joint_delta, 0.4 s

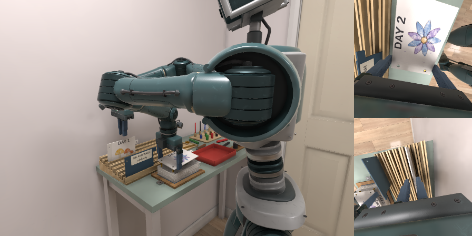R joints 102 30 -114 78 -80 74 -18, 557 -186 172, 5 -4 -100, 89 -44 6, 17. L joints 90 -9 -112 93 86 -63 -16, 321 -138 81, 3 -11 -99, -87 49 -8, 104. Torso joints 480. Base. Camera 62 627 452, 27 -93 -23, -96 -28 -1

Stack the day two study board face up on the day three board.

R476496494492486478501500 L481497492480506501482491 B500500500
